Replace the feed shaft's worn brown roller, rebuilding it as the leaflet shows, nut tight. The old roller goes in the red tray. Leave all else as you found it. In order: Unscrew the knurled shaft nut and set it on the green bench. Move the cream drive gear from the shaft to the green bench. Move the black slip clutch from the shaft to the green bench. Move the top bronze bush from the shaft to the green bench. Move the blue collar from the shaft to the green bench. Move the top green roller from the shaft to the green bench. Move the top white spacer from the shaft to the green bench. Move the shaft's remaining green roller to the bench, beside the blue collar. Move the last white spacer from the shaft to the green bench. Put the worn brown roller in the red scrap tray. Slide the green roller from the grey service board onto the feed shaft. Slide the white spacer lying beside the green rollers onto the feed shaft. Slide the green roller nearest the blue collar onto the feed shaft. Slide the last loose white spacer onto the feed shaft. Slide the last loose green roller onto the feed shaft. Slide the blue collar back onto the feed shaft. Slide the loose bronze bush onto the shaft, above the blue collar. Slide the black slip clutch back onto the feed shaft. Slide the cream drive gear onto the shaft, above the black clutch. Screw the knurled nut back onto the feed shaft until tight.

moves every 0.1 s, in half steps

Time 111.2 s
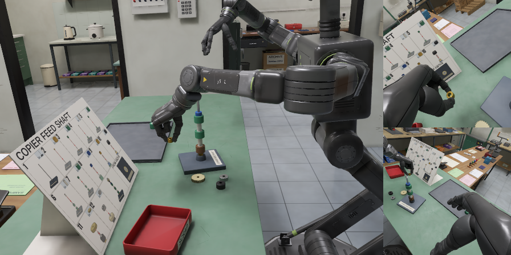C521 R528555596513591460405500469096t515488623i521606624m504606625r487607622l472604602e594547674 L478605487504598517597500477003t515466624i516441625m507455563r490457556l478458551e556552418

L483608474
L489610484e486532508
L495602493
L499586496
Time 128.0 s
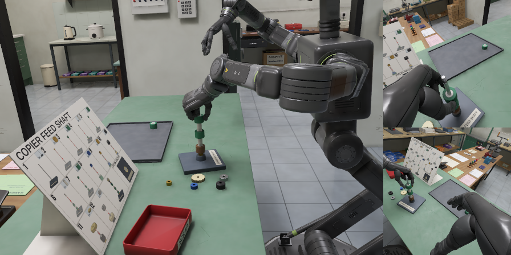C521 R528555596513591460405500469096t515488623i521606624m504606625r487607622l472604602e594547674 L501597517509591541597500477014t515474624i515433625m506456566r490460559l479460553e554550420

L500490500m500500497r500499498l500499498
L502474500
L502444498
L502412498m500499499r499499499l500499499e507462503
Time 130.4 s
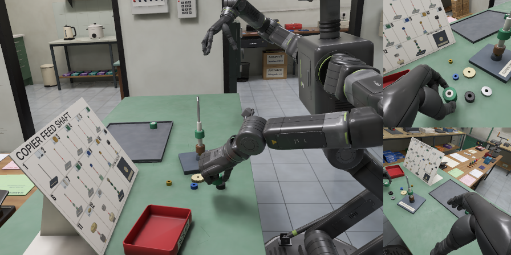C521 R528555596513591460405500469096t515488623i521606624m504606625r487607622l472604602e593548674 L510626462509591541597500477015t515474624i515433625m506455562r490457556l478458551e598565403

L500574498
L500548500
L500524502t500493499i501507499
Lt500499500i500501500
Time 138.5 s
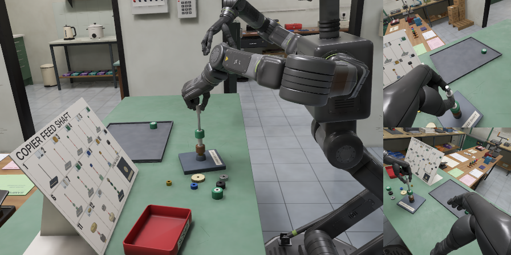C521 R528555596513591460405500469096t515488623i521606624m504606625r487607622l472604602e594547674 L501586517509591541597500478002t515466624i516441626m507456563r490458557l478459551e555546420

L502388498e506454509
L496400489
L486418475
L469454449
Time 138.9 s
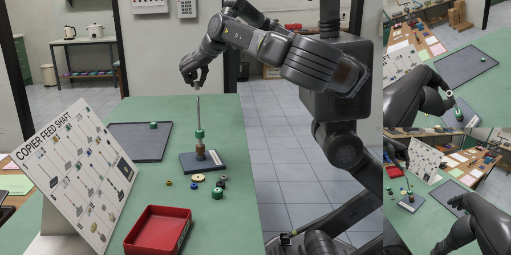C521 R528555596513591460405500469096t515488623i521606624m504606625r487607622l472604602e594547674 L500567515509591541597500478003t515466624i516442626m507455562r490457556l478458551e557539421

L451490426
L444526410
L444552410
L450572421e521538477
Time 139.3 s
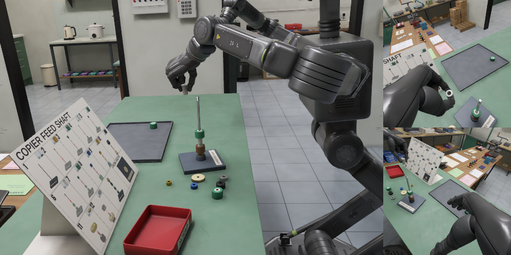C521 R528555596513591460405500469096t515488623i521606624m504606625r487607622l472604602e594547674 L490569500510591541597500477003t515466624i516442626m507455562r490457556l478458551e560545417

L456586431e518536481
L461594438e513538484
L463598440e510536488
L462598442e505532493
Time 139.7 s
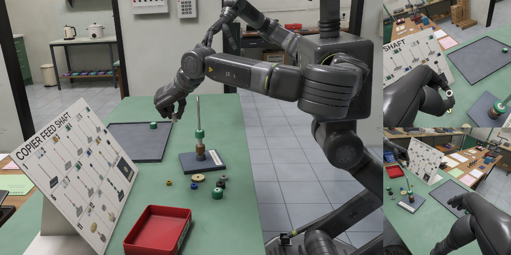C521 R528555596513591460405500469096t515488623i521606624m504606625r487607622l472604602e594547674 L482587487510591541597500477003t515466624i516442626m507455562r490457556l478458551e563552414

L463600440e501530496
L464600442
L466602443
L470602454
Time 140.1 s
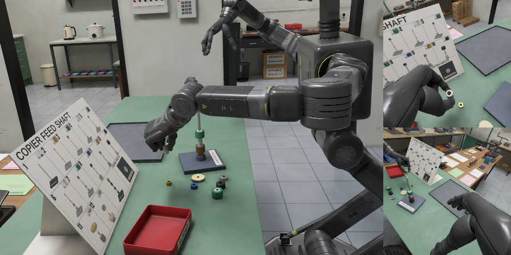C521 R528555596513591460405500469096t515488623i521606624m504606625r487607622l472604602e594547674 L474607476510591541597500477003t515466624i516442626m507455562r490457556l478458551e562558413

L478610465
L486608479
L494596489e486528510
L498572498e486518510
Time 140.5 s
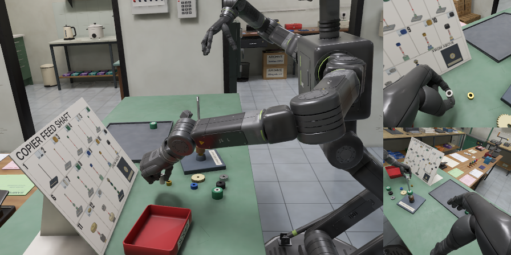C521 R528555596513591460405500469096t515488623i521606624m504606625r487607622l472604602e594547674 L471625471510591541597500477003t515466624i516442626m507455562r490457556l478458551e559565415

L502544500
L502524500t501493498i501507498
Lt499500500i500501500
Lt500501500i500499500
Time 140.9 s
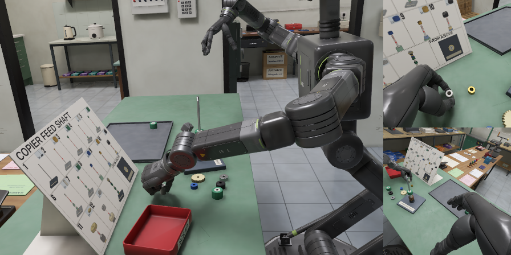C521 R528555596513591460405500469096t515488623i521606624m504606625r487607622l472604602e594547674 L471634471509591541597500477004t515467624i516441626m507455562r490457556l478458551e558567416

Lt500501500i500498500
Lt501502500
Lt500503500i499497500
Lt500507500i499493500m500501504r500500503l500502503
Lt500505500r500501504l500501503
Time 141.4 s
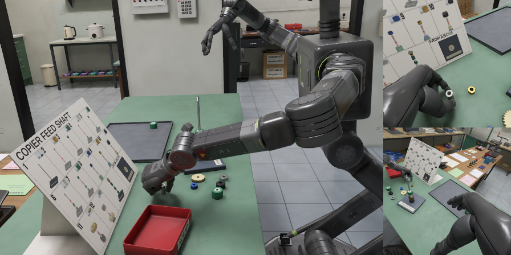C521 R528555596513591460405500469096t515488623i521606624m504606625r487607622l472604602e594547674 L471634471509591541597500477010t515471624i515437626m507455563r490458556l478458551e558567416

Lt500502500i500496499m500501508r500502507l501502506
Lm500500504l501501503
Lr500500504
Lm500500502r500500502l500500502
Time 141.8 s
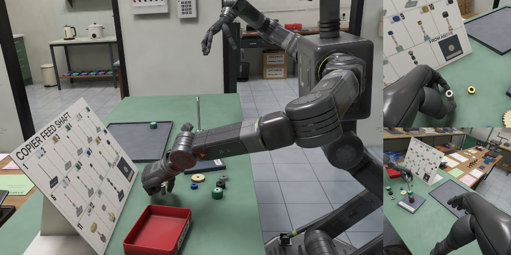C521 R528555596513591460405500469096t515488623i521606624m504606625r487607622l472604602e594547674 L471634471509591541597500477014t515474624i515433625m507456569r490460563l478460556e558567416

Lr500500502
hold
Lm499500502r500500502l500500502
hold
Lm500500502
Lm500500502
Ll501501500
L502494500
L502484500
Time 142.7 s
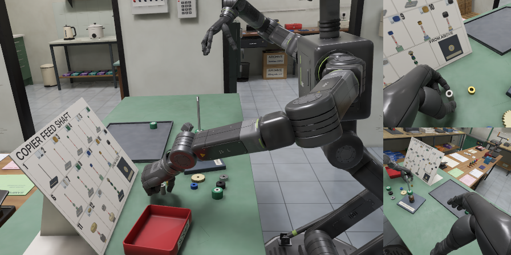C521 R528555596513591460405500469096t515488623i521606624m504606625r487607622l472604602e594547674 L471634471509591541597500477014t515473624i515432625m506457574r490459566l479461559e558567416

L502468502t500504500i500497500
L507446507t500508500i500492500
L515432517i500493500
L533434539
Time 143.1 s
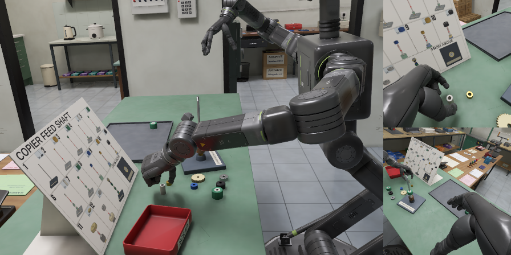C521 R528555596513591460405500469096t515488623i521606624m504606625r487607622l472604602e594547674 L472625472509591541597500478024t515480624i515426625m506457574r490459566l479461559e560564415

L549450562t500502500
L563462577
L565466584e507478497
L565468584
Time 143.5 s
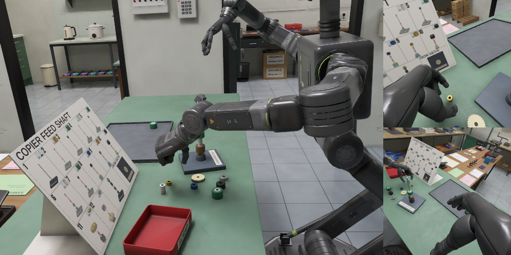C521 R528555596513591460405500469096t515488623i521606624m504606625r487607622l472604602e594547674 L482617485509591541597501478026t515482624i515425625m506457574r490459566l479461559e563560413

L566468584
L564470581
L559470576
L546476558
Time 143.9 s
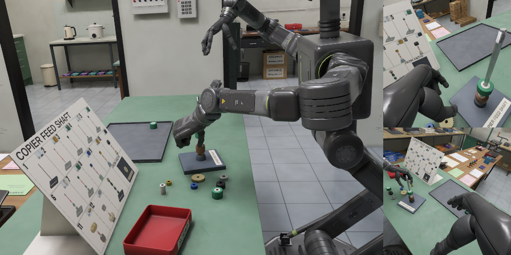C521 R528555596513591460405500469096t515488623i521606624m504606625r487607622l472604602e594547674 L494611501509591541597501478026t515482624i515425625m506457574r490459566l479461559e562557414

L531484539
L517490519
hold
hold
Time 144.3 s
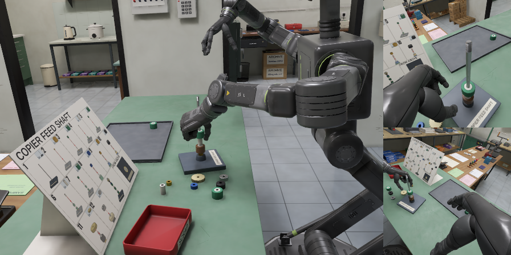C521 R528555596513591460405500469096t515488623i521606624m504606625r487607622l472604602e594547674 L499609506509591541597500478026t515482624i515425625m506457574r490459566l479461559e561557414

L500500500
hold
L502500509
L506500522
L511500539e475492516
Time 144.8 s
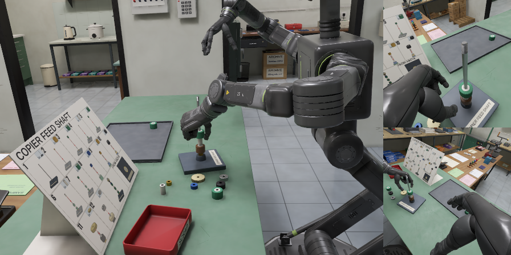C521 R528555596513591460405500469096t515488623i521606624m504606625r487607622l472604602e594547674 L499610509509591541597500478026t515482624i515425625m506457574r490459566l479461559e560557415

L513502551e462492527
L511502549e465494526
L507500536e474498519
L505498517
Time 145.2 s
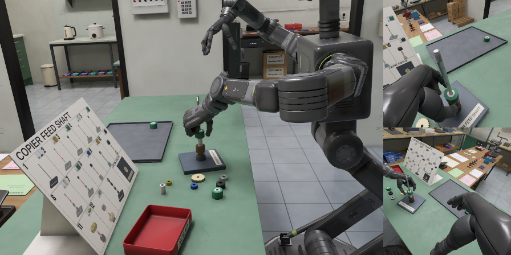C521 R528555596513591460405500469096t515488623i521606624m504606625r487607622l472604602e594547674 L501610516509591541597500478026t515482624i515425625m506457574r490459566l479461559e553556420

L503498507
hold
hold
Lt500494500i500505500
Li500510500
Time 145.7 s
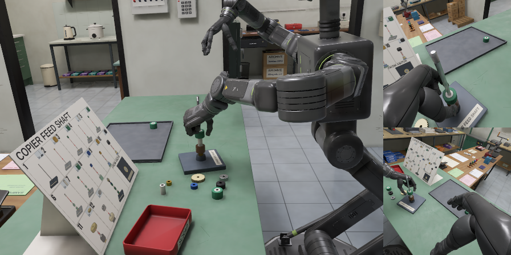C521 R528555596513591460405500469096t515488623i521606624m504606625r487607622l472604602e594547674 L501610517509591541597500477024t515481624i515426625m506457574r490459566l479461559e553556420

Li500510500
Lt500496500i500504500
Lt500498500
Lt501493498i501506498m500500499r500500498l500499499
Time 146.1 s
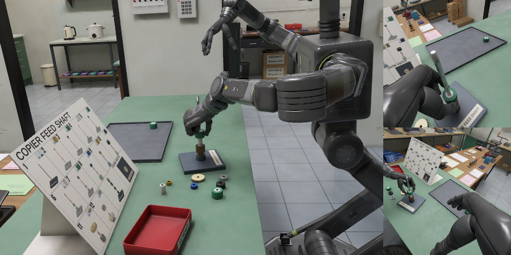C521 R528555596513591460405500469096t515488623i521606624m504606625r487607622l472604602e594547674 L501610517509591541597500477017t515476625i515432626m506457574r490459566l479461559e553556420

Lt501488497i501512497m500500497r500500497l500500497
Lt501486496i501514496l501500497
Lm500500497r500500497l501499497
Lm500500497r500500497l501499498
